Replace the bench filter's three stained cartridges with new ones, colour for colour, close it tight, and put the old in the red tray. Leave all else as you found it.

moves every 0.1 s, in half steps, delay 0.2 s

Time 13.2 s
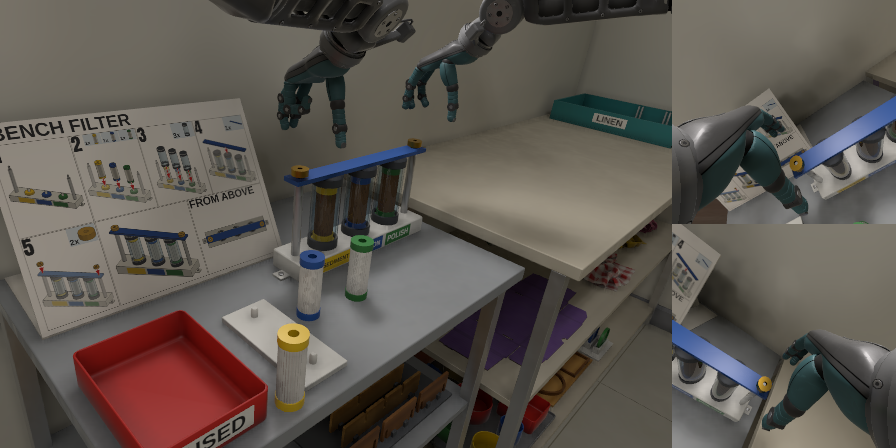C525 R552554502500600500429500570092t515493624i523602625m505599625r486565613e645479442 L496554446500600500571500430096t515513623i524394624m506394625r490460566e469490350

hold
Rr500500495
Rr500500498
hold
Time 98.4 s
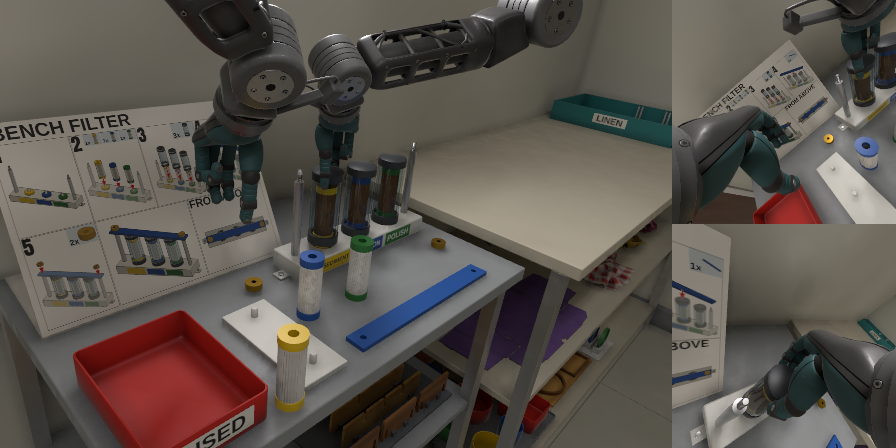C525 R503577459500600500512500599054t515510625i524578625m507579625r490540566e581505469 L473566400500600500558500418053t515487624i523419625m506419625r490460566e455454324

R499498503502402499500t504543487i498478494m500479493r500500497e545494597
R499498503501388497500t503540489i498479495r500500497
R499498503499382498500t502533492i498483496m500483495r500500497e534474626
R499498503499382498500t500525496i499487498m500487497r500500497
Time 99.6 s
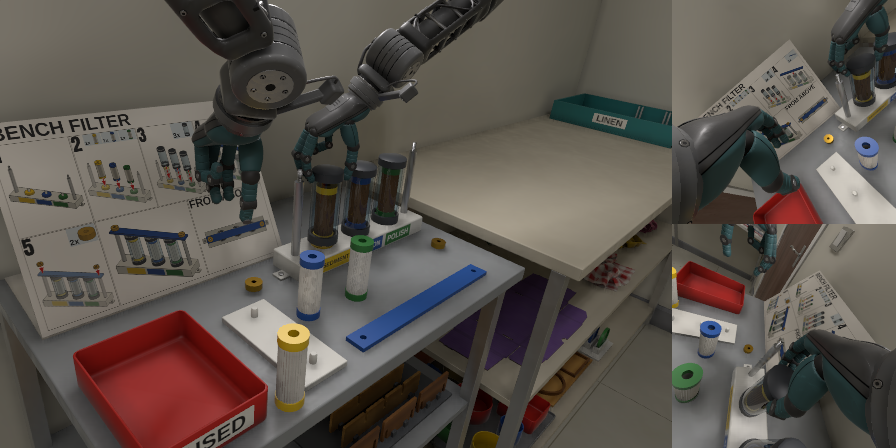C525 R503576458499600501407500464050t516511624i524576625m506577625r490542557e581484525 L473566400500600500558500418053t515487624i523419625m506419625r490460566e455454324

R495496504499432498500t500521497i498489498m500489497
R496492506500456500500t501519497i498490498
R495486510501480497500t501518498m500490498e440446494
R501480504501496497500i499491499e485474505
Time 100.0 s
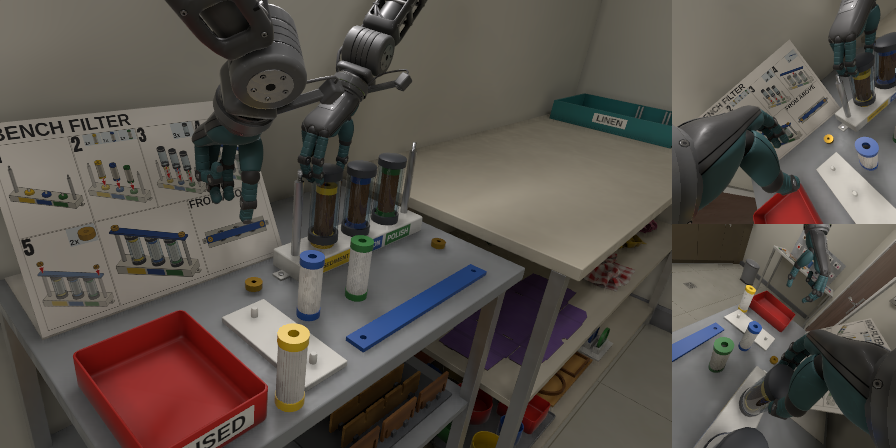C525 R503576458499600499442499419049t514512624i524575625m507577626r490543556e555465531 L473566400500600500558500418053t515487624i523419625m506419625r490460566e455454324

R498476501e499484509
R498482501
hold
R500498500t501517498m500491497
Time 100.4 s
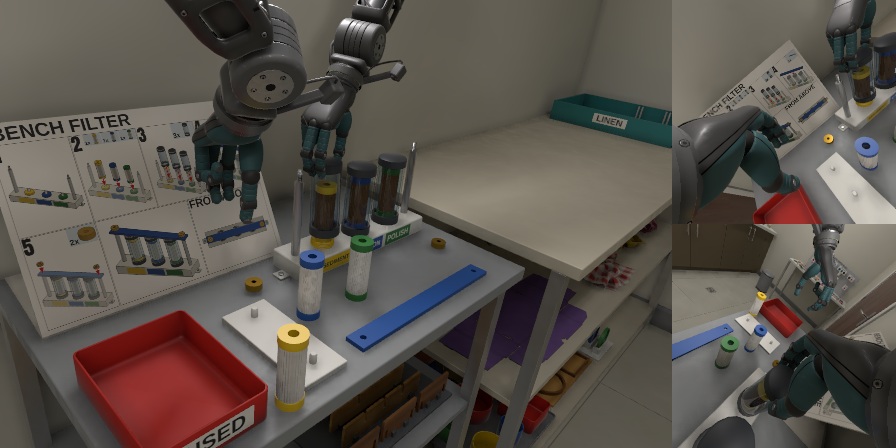C525 R502572459499600500449500414050t514511624i524575626m507577626r490543556e548457531 L473566400500600500558500418053t515487624i523419625m506419625r490460566e455454324

Rt501516498
Ri499492499m500491498
hold
Rt501518498i498491499
R502500499
hold
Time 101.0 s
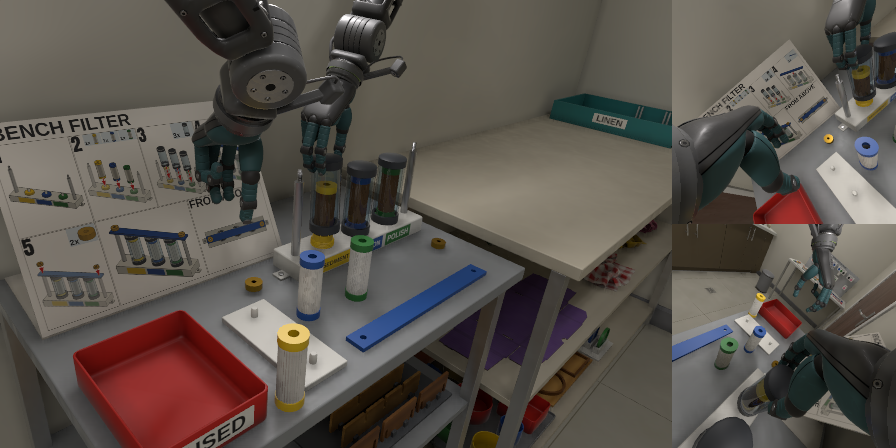C525 R502571459500600500449500414050t514511624i524575626m507577626r490543556e548457531 L473566400500600500558500418053t515487624i523419625m506419625r490460566e455454324

Rt502517498i499492498
Rt502516499
hold
Rt501520497i499490498m499490497
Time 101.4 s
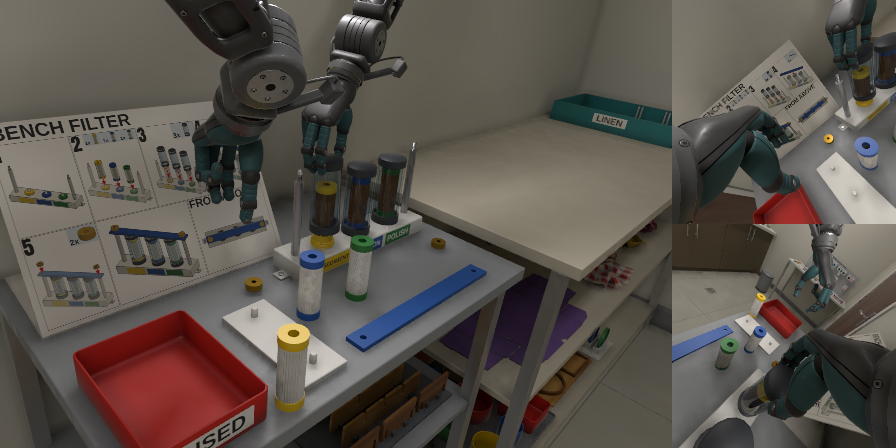C525 R503572459500600500449500414050t515511624i524575625m507577626r490543556e548457531 L473566400500600500558500418053t515487624i523419625m506419625r490460566e455454324

R500492500t501524496i498489498m499489497 L503498508t501496500i500501500m500502500
R500474500t501525496m500488497 L509492520500498500500t501488499i500505500m500505499r500500498
R500448500t501524496m500489497 L522484543t501495500i500502500m500502500r500500499
R499424503t501522497 L535478568500494500500t500502500i500501500r500500501
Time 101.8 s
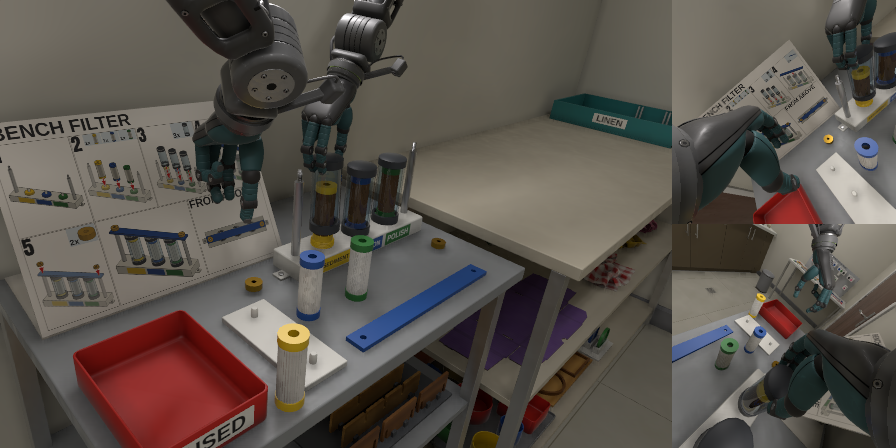C525 R503571459500600500449500414049t515511625i524575625m506576625r490543556e548457531 L474566400500600500558500418050t515485624i523420625m506420625r490460566e455454324

R499406503t501521497i499490498m500490497 L544476588500494500500r500500501
R501400502 L547478598500492500500
R504404505499504498500t500520497 L547484598500492500500e537586540
R507418521499510498500 L550492599502492499500e543590550
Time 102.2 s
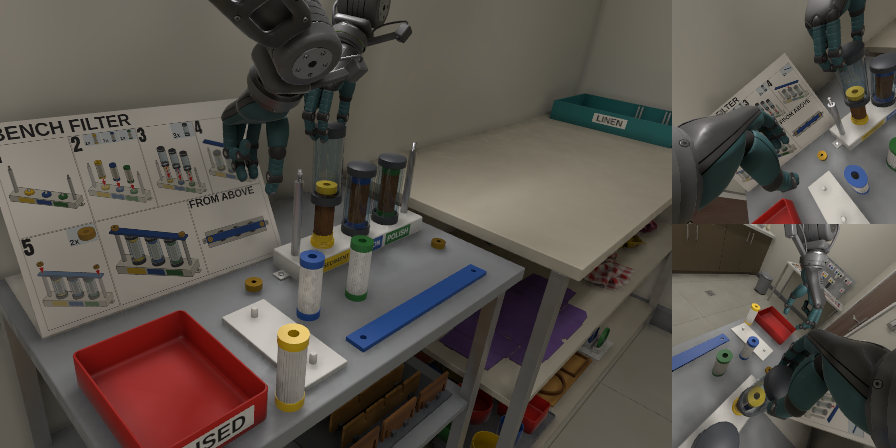C525 R503555459499600500449500414050t515511625i524575625m506576625r490543556e550448536 L481562415500600500561500420047t515484624i523422625m506422625r490460566e459462326

R515434543500518500500 L550500599500492500500e549592561
R528452567500528500500t501523497 L552508598500492500500e556590569
R533468582500534500500 L549518597500492500500e558582575
R534482583500536500500 L545532592500492500500e560572579
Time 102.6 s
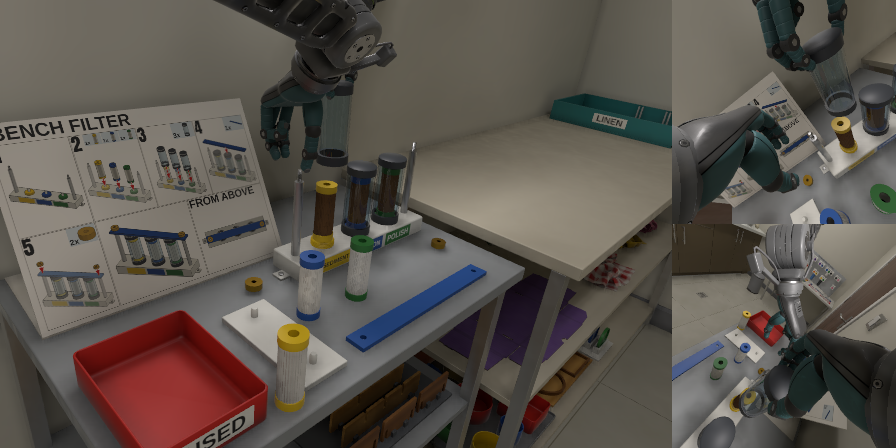C525 R505539465500600500442500419050t514511624i524575625m506576625r490543556e558437543 L491561434500600500565500424048t515485624i523422625m506422625r490460566e467480336

R531490580500536500500 L543544586500492500500e559562581
R531496582500536500500 L540554577500492500500
R531502582500536500500 L530554561
R531508580500538500500 L516550534
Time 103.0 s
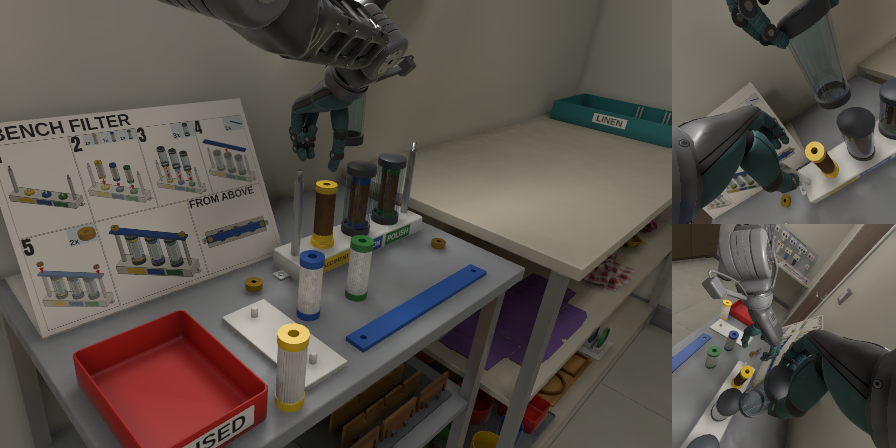C525 R511535482500600500423500436050t514511624i524575625m506576625r490543556e581437550 L500568453500600500569499428048t515485624i523422625m506422625r490460566e479496352

R532514578500538500500 L505536513
R532522584501536502500 L501518502
R531526582501532502500
R525524565500526500500
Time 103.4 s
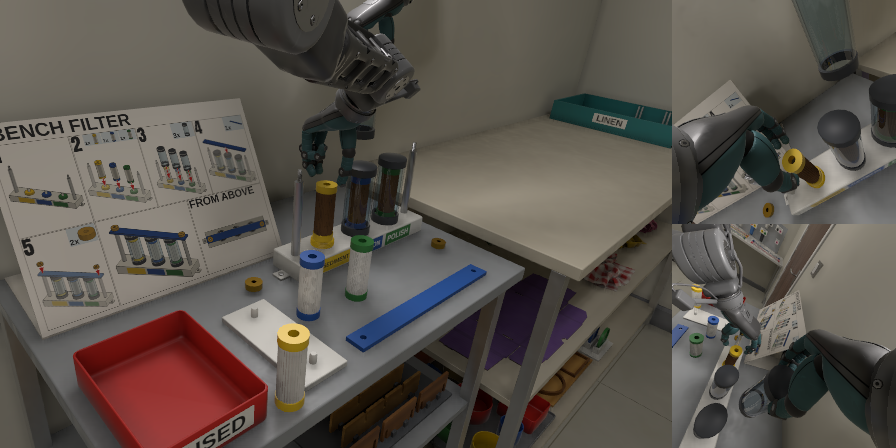C525 R518537498500600500409500459050t514511624i524575625m506576625r490543556e601439550 L503577459500600499571499429048t515485624i523422625m506422625r490460566e486501361

R516516539500516500500t502522497
R506508517
R501502504500502500500
hold
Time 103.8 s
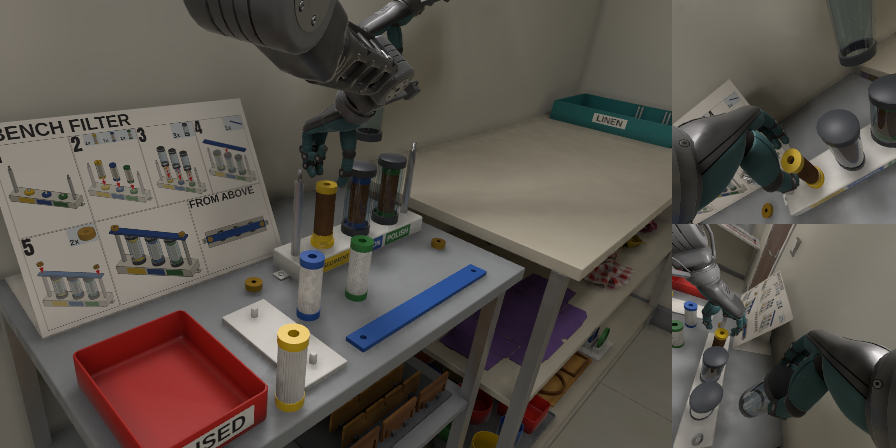C525 R522542510500600500404500473050t515511624i524575625m506576625r490543556e613440547 L503577459500600500571500429048t515485624i523422625m506422625r490460566e487501361

Rt501523497i499490499m500489497
L500502500
L500518500
Rt501522497m500490497 L500536500t500496500i500504500m500504500
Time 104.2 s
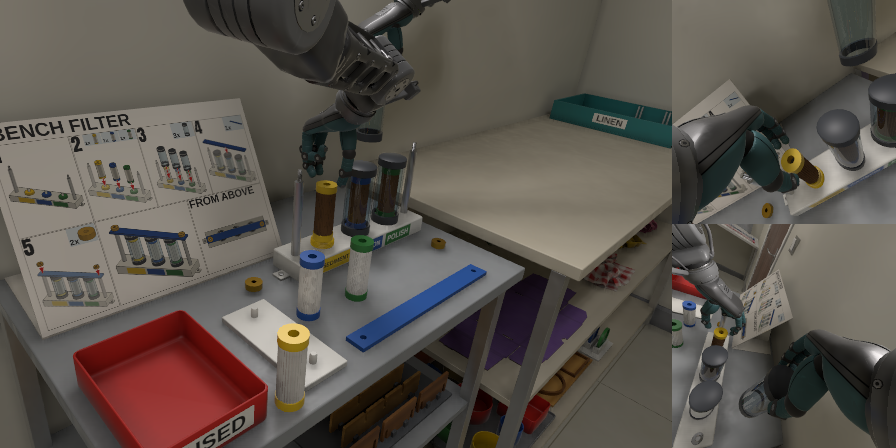C525 R522542510500600500403500474050t515511624i524575625m506576625r490543556e613441547 L503577459500600500571500429048t515485624i523422625m506422625r490460566e487501361

Rt501520497i498491498 L500546500t500490499i500505500m500505499r500500499
Rt501519498m500491498 L501546502t500497500i500503500m500503500r499500500
Rt501518498i499492499 L501530502t501487498i500507499m500507498r500500499
Rt501520498i499491499 L500512500t500502501i501500500m500500501r500500501
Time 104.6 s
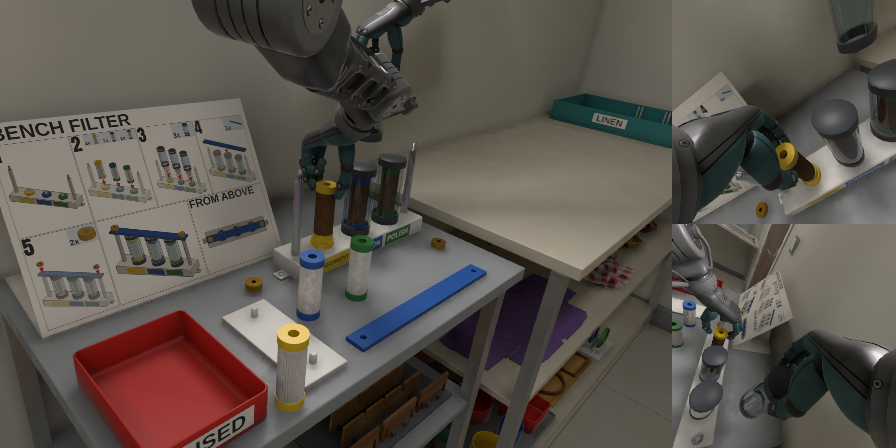C525 R522542510500600500403500474050t515511624i524575625m506576625r490543556e613441547 L503584459500600500571500429038t515479624i523426625m506426625r490460566e488502363

Rt501521497i499490498m500490497 Lt500504501i500498500m500498501
Lt500497500i500502500m500501500
Rt501519498i499491499m500491498 L500500500t502476493i499513497m500512496r500500498
Lt504460484i498521494m499520492r500500497
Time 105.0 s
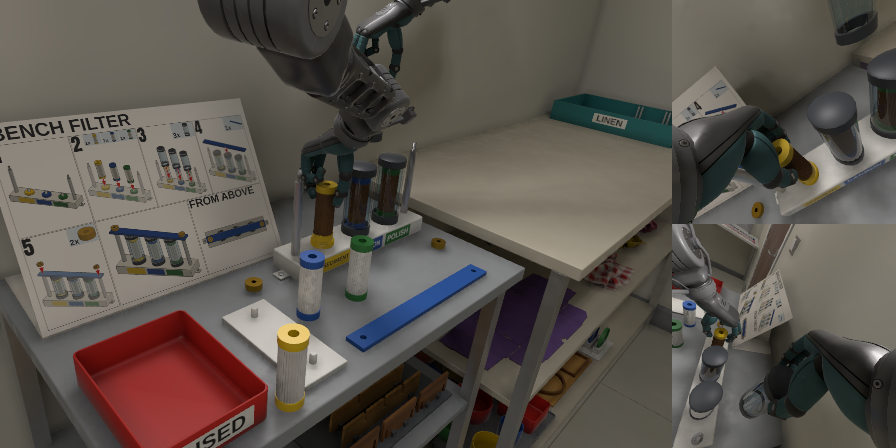C525 R522542510500600500404500474050t515511624i524575625m506576625r490543556e613441547 L503587459500600500571500429038t515479625i524426625m506426626r490460566e489502364

Lt505457479i497523492m499521491r500500497
Lt505458480i497523493m499521492r500500497
Rt501517498i499492498 Lt505460481r500500497
Rt501515499m501492498 Lt504464484i498521494m500519493r500500497
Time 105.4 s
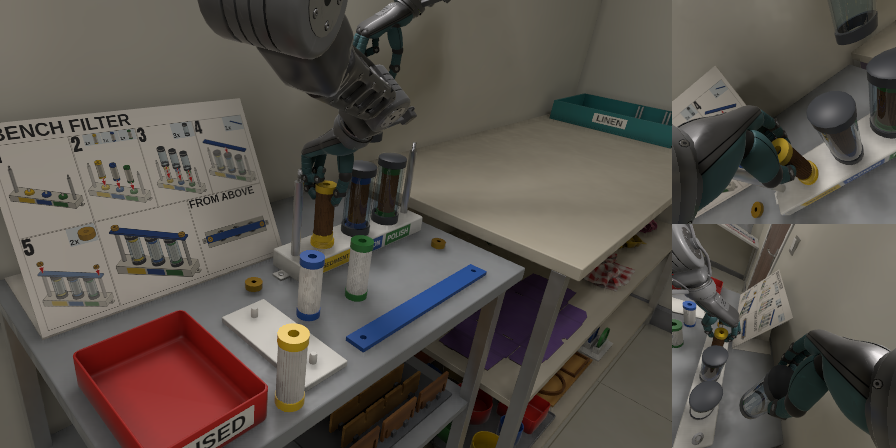C525 R522542510500600500404500474050t515511624i524575626m506576626r490543556e613441547 L503587459500600500571500429028t515473623i524430625m505430624r490460563e489502364

Ri499493499 L498488501t503468487i498517495m501516494r500500497e491498499
Rt501518498i499492499 L500474500t502476492i498513497m501512496r500499497e490496495
Rt501523497i498490498m500490497 L501460502t501482495i498510498m501508497r500499497e490496491
L501454502t500488497i499507498m500506498e493496487
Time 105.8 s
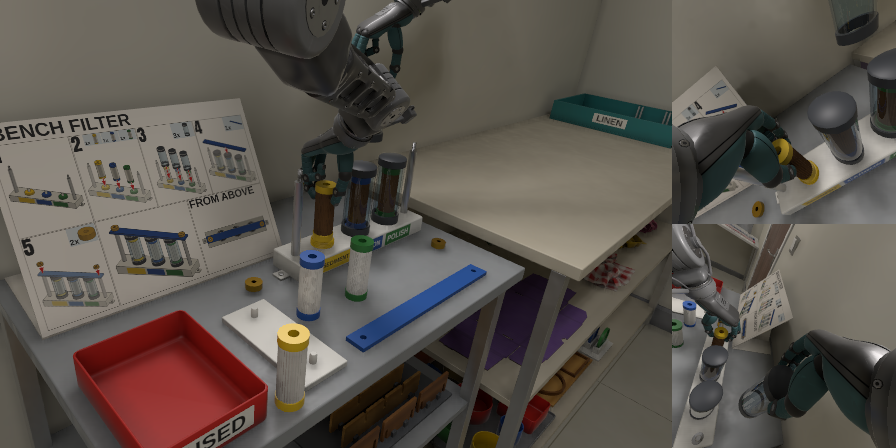C525 R522542510500600500404500474050t515510625i524575626m507576626r490543556e613441547 L503586459500600500571500429028t515473624i524430625m506430625r490460559e488502364

Rt502522497 L499452503t500491498i499505499m500504499r500499498e492496490
L499466498500498500500i499506499e495496491
Lt501484496i499508498m500507498r500498499
Lt502476492i498512497m500511496r500499500
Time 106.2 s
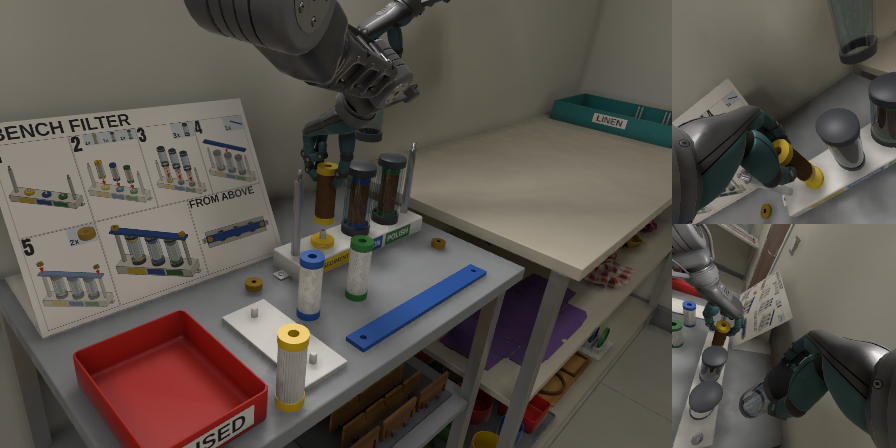C525 R522542510500600500404500474050t514511624i524575625m507576625r490543556e613441547 L503577460500600500571500429030t515475624i524430625m506430625r490458556e487501362

Lt503475492i498513497m500512496
Lt503474492i498514497m500513496
Lt503474491i498515496
L500496494t503475492i499514496
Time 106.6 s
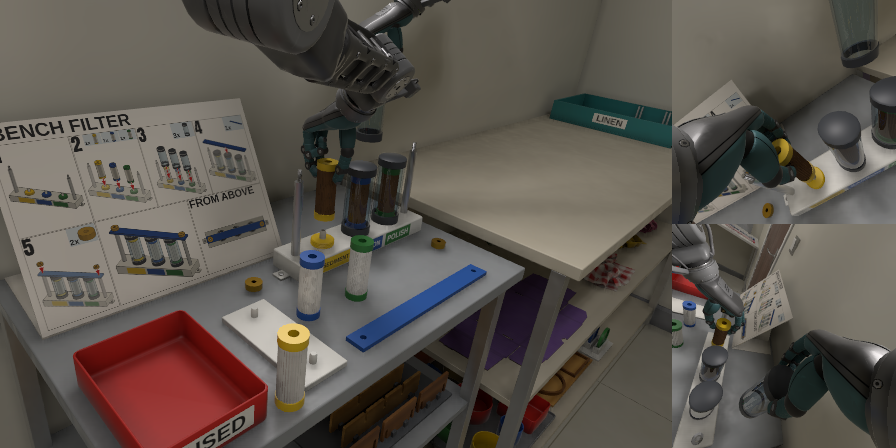C525 R522542510500600500404500474050t515511624i524575625m507576625r490543556e613441547 L503576459500600500571500430029t515474624i524430625m506430625r490457556e486501361

L498486477t502477493i499512497m500511496
L494470453500498500500t502479494i498511497m500510497
L490454429500494500500t502480495i498510498m500509497
L487444411500492500500t502482495i498509498
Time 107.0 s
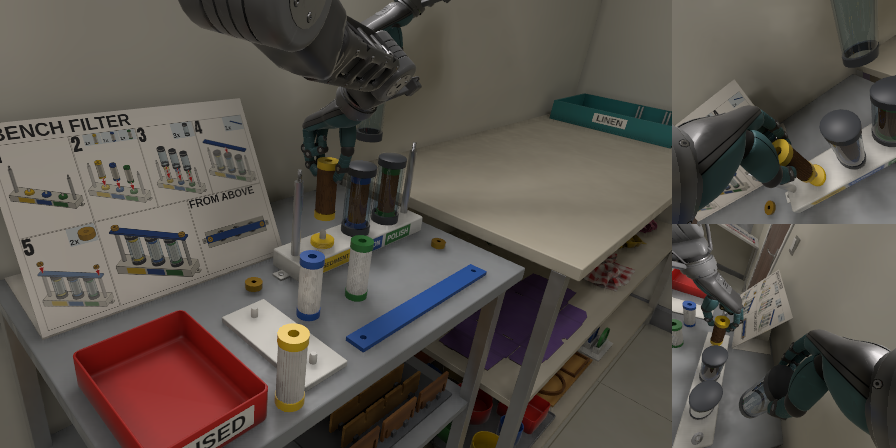C525 R522542510500600500404500474050t515511624i524575625m507576625r490543556e613441547 L503574457500600500571500430029t515475624i524431625m506430625r490457556e486500360

L485440404500494500500m500508498e467450418
L480444401500494500500t502483496i499509498e459440421
L473454399498494501500t502484496e456432424
L464466398498492501500m500508497e454424429
